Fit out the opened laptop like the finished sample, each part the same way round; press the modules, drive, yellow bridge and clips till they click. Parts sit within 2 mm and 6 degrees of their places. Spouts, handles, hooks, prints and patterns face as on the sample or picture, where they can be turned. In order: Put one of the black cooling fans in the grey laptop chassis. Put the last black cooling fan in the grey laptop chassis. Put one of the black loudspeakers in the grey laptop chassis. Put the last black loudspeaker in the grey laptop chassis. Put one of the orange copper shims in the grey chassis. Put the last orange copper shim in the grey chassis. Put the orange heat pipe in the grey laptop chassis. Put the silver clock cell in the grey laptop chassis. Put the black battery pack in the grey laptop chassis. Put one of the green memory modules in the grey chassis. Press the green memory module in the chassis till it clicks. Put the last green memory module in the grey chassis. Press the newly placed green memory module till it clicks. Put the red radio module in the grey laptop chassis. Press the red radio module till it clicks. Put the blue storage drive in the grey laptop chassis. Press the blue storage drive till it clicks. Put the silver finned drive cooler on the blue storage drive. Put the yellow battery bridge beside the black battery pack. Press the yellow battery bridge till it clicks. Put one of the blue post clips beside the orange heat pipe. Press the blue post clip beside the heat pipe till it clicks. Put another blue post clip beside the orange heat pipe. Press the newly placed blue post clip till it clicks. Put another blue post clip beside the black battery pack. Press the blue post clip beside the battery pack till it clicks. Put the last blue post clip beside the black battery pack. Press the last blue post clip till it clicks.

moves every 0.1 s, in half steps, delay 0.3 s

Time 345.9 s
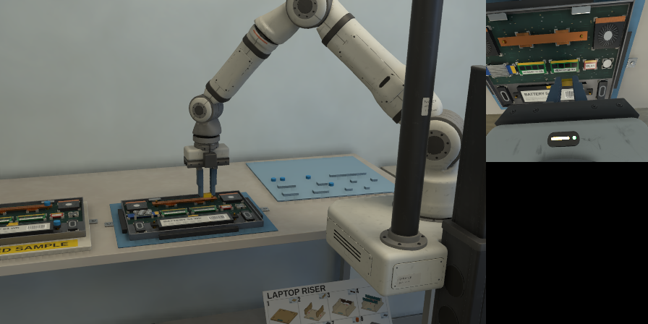C517 R475638614500600500595500530021e538513588

R492524494
R498512500
hold
hold
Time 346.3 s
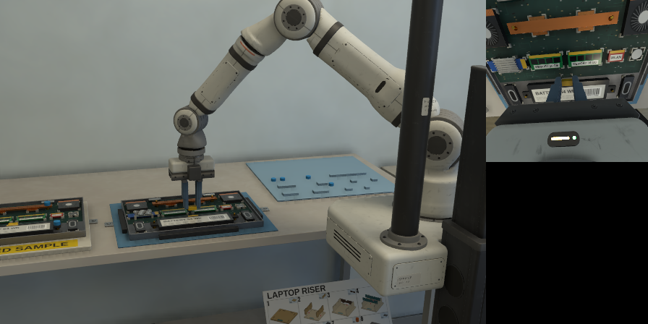C517 R468644608500600500596500528021e531520584

R500500500
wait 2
R500504500
R502510500
R502514500
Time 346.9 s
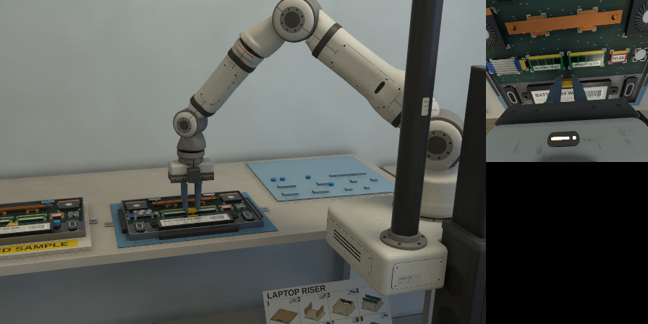C517 R468645608500600500596500528021e530521585

R502512500
R500508500
R500506500
R500506500
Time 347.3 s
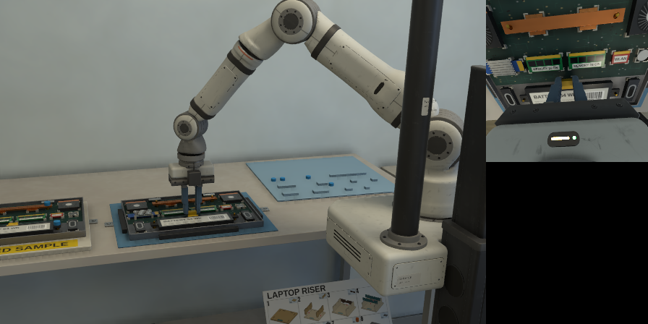C517 R468647608500600500596500528021e530522585

R500504500
R500502500
hold
hold
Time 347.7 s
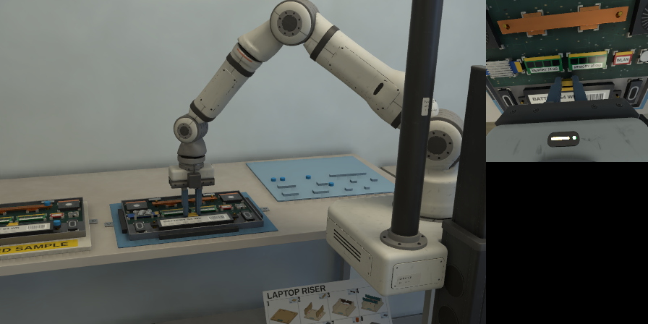C517 R468649608500600500596500528021e529523585

hold
hold
R500500500500500500510
R500500500500500500505
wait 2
R500498500
R500494500
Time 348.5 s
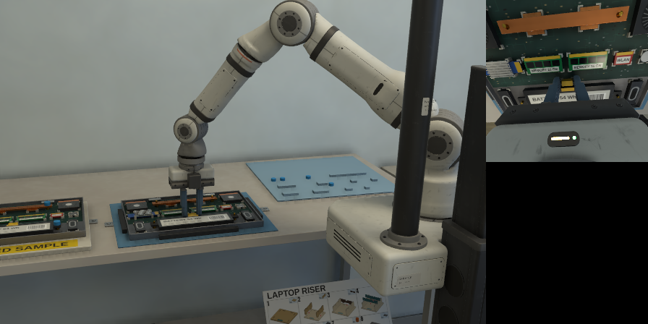C517 R468649608500600500596500528031e529523585

R500490500
R500488500
R500490500
hold
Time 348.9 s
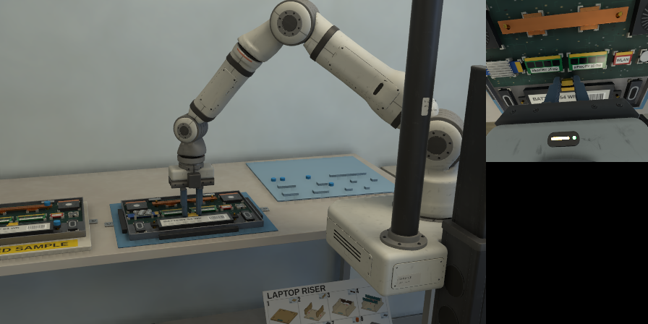C517 R468649608500600500596500528026e529523585

hold
R500500500500500500484
hold
hold
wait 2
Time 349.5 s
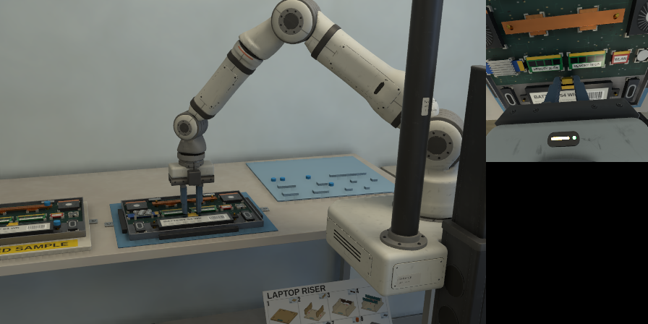C517 R468647608500600500596500528026e530522585

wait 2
R502502498
R502506498
R500512498
R500518498
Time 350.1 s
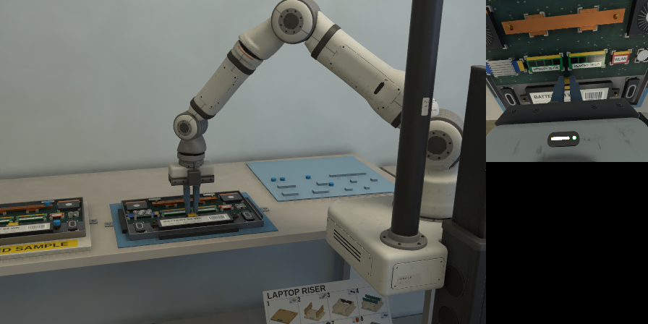C517 R468647608500600500596500528010e530522585

R500526498
R500534498
R500536500
R500538500
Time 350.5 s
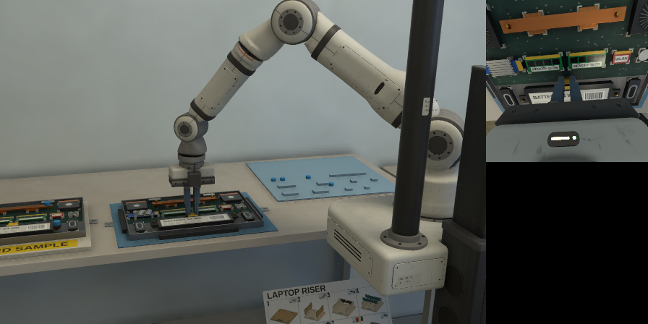C517 R468648607500600500596500528010e529522585

hold
hold
hold
R500532500
R500522500
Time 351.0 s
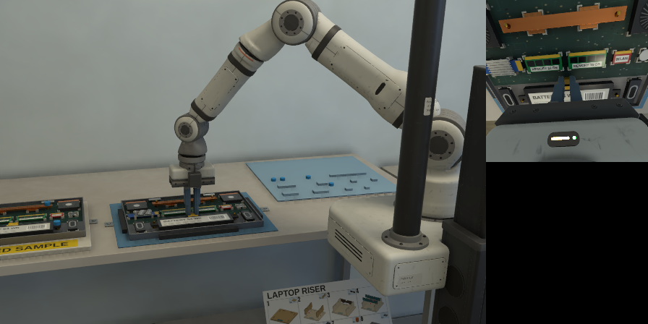C517 R468648607499600500596501528010e529523585

R500498500
R504472504500500500514
R517448517500504502500
R536444534500510502500
R557464557500516500500
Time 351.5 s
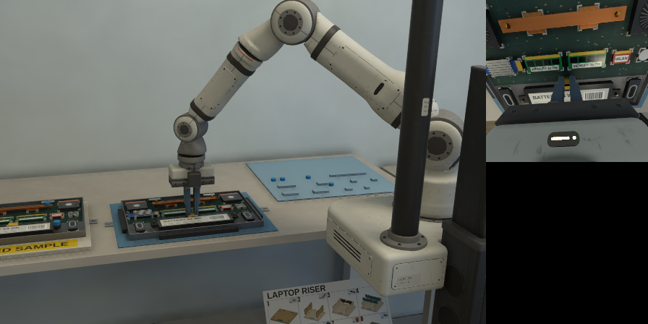C517 R468648608500600500596500528010e530522585

R573484576500520498500
R587496589500524500500
R592500595500526500500
R594500595500526500500
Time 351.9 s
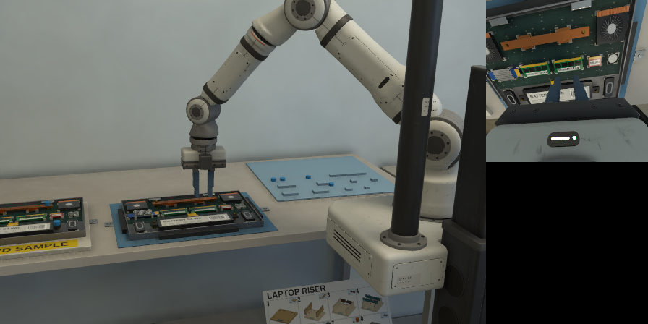C517 R477638616499600500598501520024e537514587

R594500595500526498500
R594500595502526498500
R592500595502524500500
R592500595500524500500
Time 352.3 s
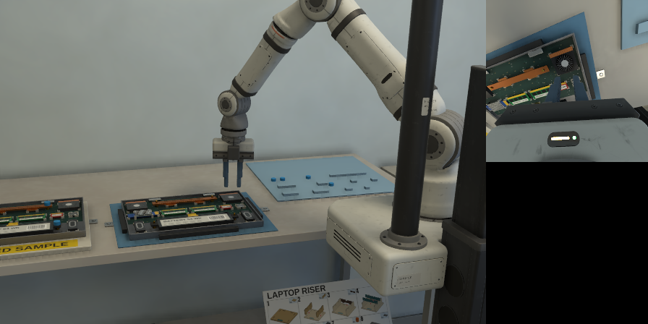C517 R494638634499600499600501504024e547511598

R594500595500526498500
R594500595500526498500
R592500595502526500500
R594500595502526500500
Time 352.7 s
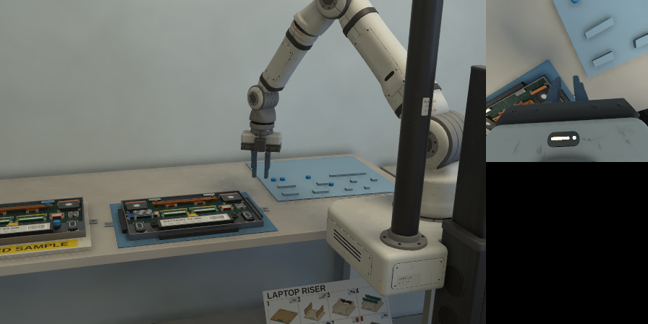C517 R514638654499600500599501485024e557510609

R594502595500526498500
R589510591500524498500
R581516583502522500500
R562524562502518500500
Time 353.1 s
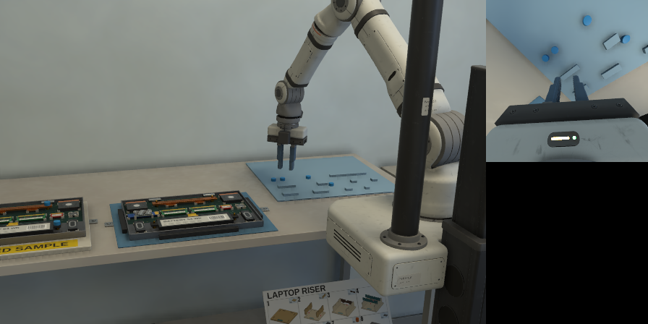C517 R536638677499600500593501464024e568512619

R543526542502512500500
R521522523
R507512510
R500504502
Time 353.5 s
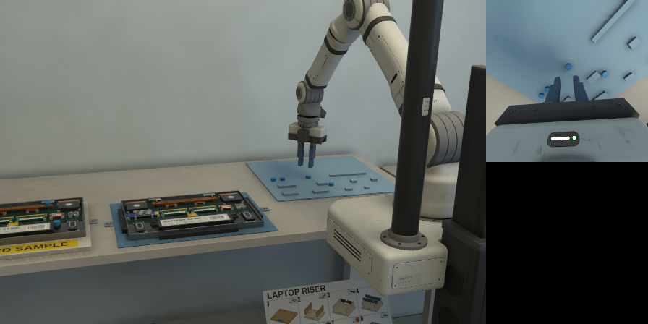C517 R551642693499600500587501451024e576517629

hold
hold
hold
hold
R500502498
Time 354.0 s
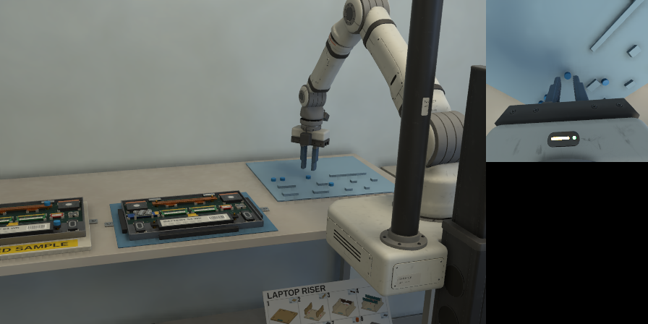C517 R553645695499600500586501450024e577520632

R500506498
R500514498500500498500
R502522498
R500526498
R500526500
R500518500
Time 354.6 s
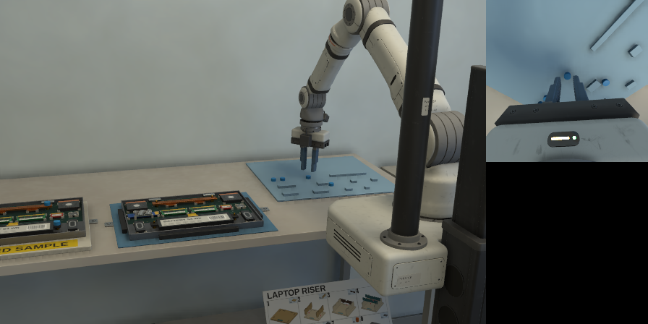C517 R553646694500600501587500450024e577521632

R500510500
hold
R500500500
R500500500500500500486
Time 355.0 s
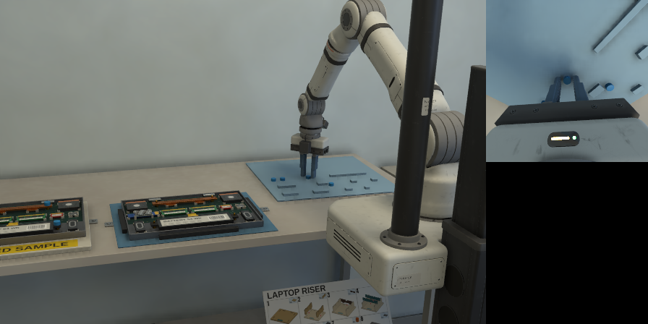C517 R553651694500600500587500450024e576524634

hold
hold
hold
hold
hold
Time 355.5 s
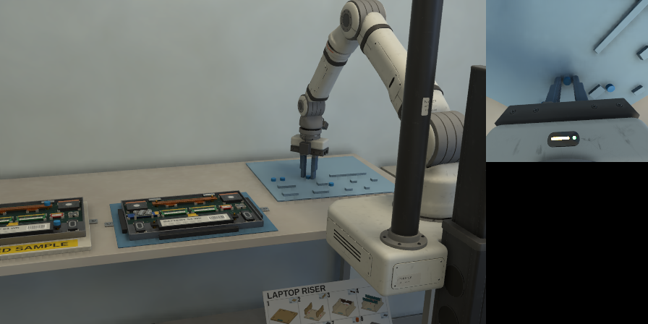C517 R553652694500600500587500450019e576524634

R502498500500500500494
R502498500500500500504
R500500498
hold
R500500500
hold
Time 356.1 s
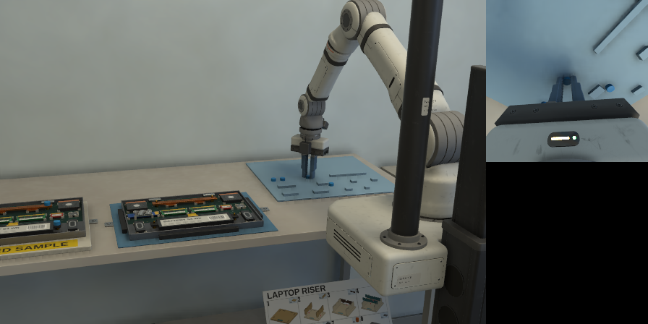C517 R553651694500600500587500450015e576524634

hold
hold
R500492500
R498482498
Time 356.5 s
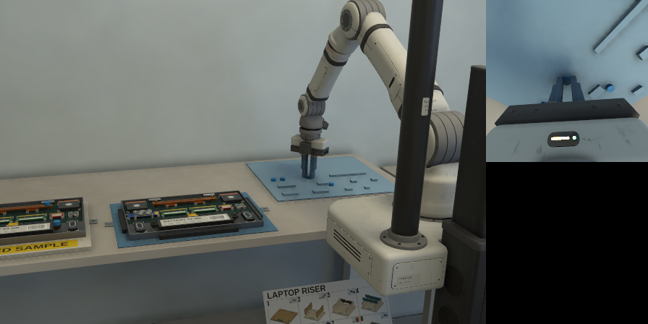C517 R553652694500600500587500450015e576524634

R492462494
R483446487500498500500
R461440476500492500500
R440450461500486500500
R419470451500482500500
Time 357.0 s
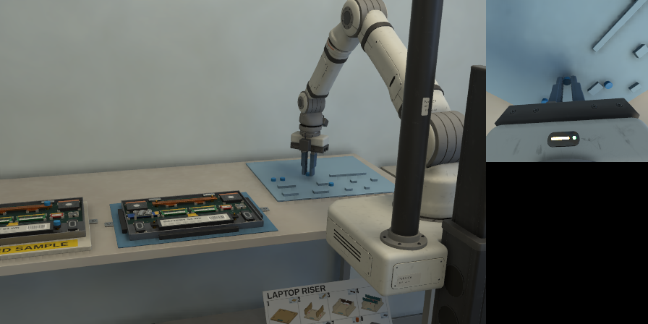C517 R553648694500600500586500450015e576522633

R409488443500480500500
R404498440500480500500
R402500440500480500500
R402500440500480500500
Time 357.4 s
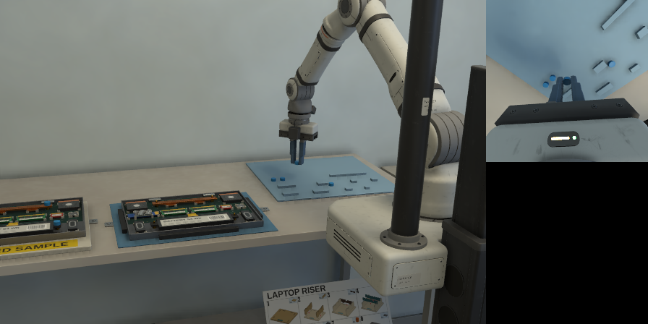C517 R541638687500600501591500458015e571515625

R402500440498480500500
R402498442498478502500
R404500442500478502500
R404500440500480502500
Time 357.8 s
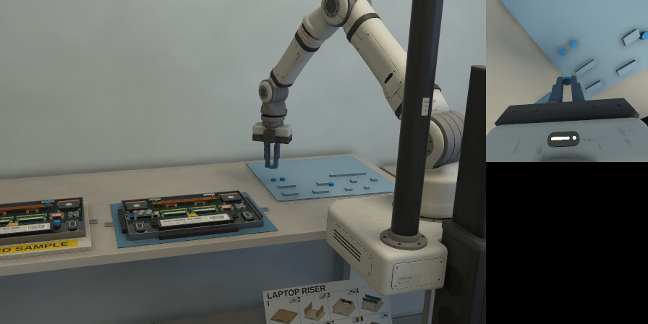C517 R520637674501600501596500472015e561515618

R402500440500480500500
R402498440500480500500
R404500440500480500500
R404500440498480502500
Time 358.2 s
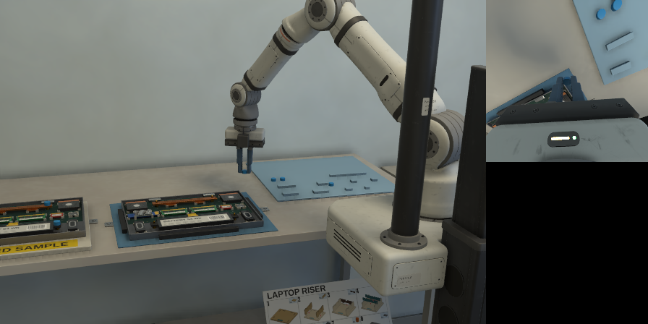C517 R500637661500600501599500487015e550517611

R402500442498478502500
R402500442500478500500
R404500440500480500500
R404500440500480502500
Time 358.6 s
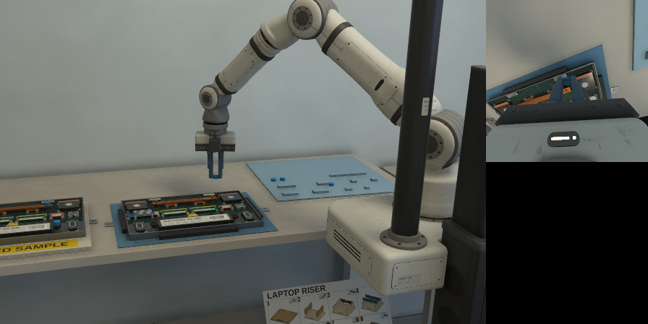C517 R479637648500600501600500502015e540522604

R407502443500480502500
R415510449500482500500
R429520456500486500500
R454528471500490502500
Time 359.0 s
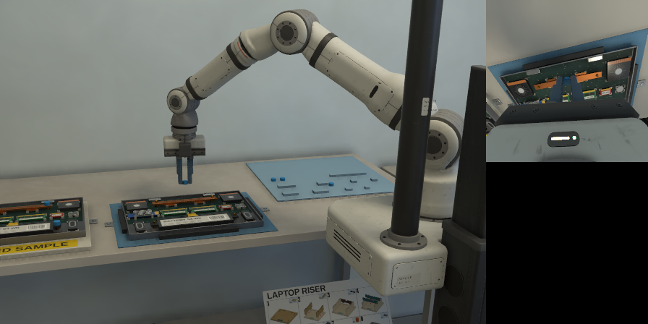C517 R459637636500600501599500517015e529530597

R475530485500494502500
R490522495
R498512498
R500504500
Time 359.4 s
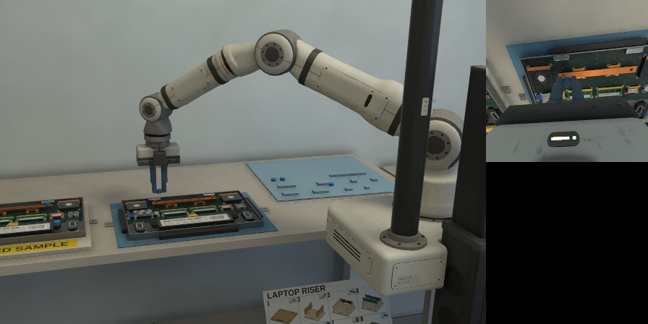C517 R444640627500600501596499527015e521541593

hold
hold
hold
hold
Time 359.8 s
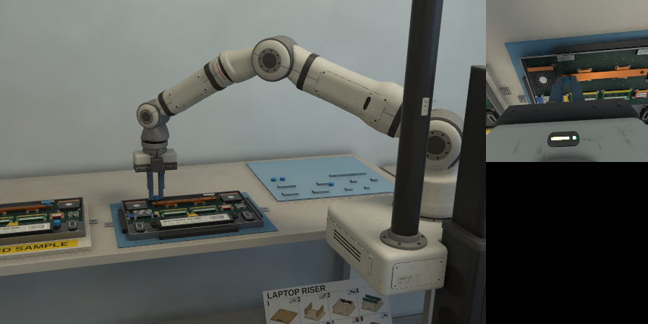C517 R442645626500600501596500529015e520544593

hold
R500500500
R500502502498500500500
R500504502
R500504500498500498500
R500504498
R500506500
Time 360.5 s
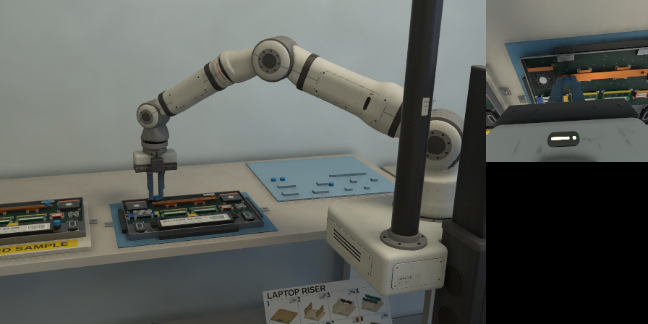C517 R442645626500600501596500529015e520544593

R502508500
R500508500
R500506500
hold
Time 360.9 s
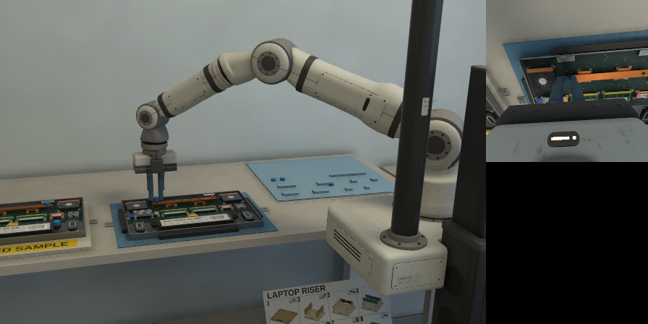C517 R442646626500600499596500529015e519546593

hold
hold
hold
R500500500500500500510
R500500500500500500505
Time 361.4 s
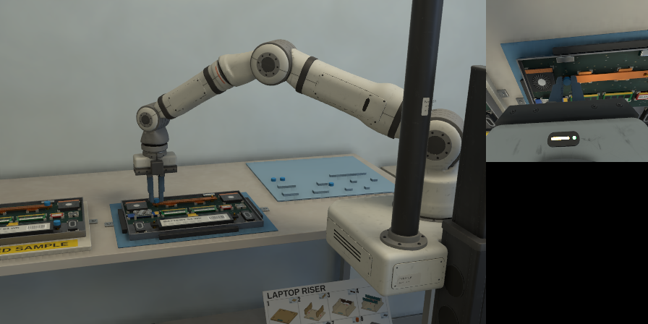C517 R442647626500600499596500529015e519546593

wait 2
R500496500
R500492500
R500488500
R500488500
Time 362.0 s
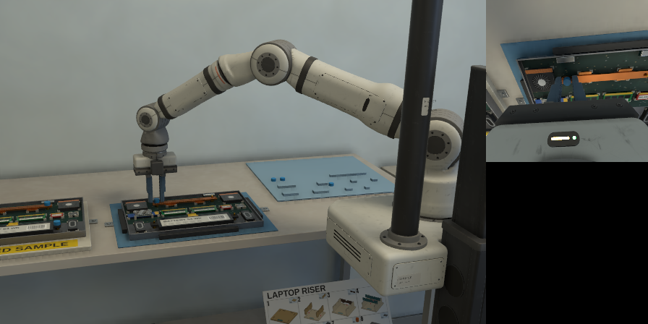C517 R442647626500600499596500529020e519546593

R502492500
R502496500
R500498500
R500498500500500500487
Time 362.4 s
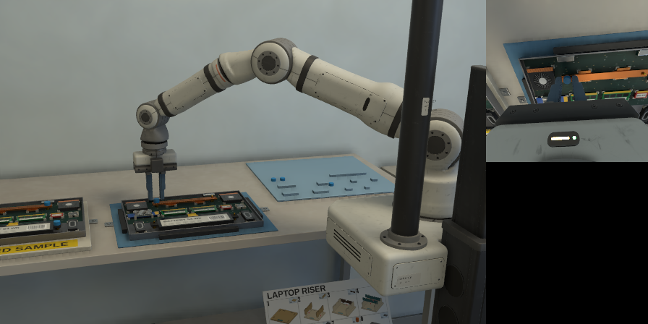C517 R442645626500600499596500529020e519545593

hold
hold
hold
hold
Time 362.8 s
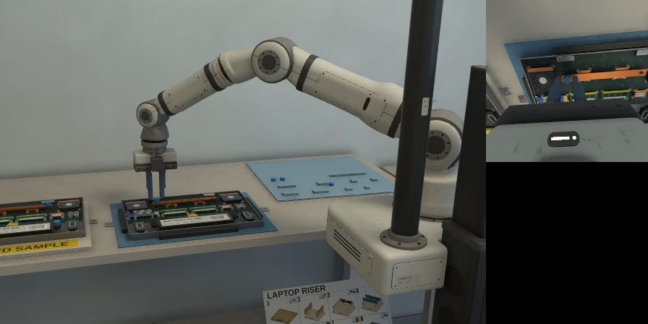C517 R443644626500600499596500529020e520545593

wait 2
R500502500
R500506500
R500514500
R500522500
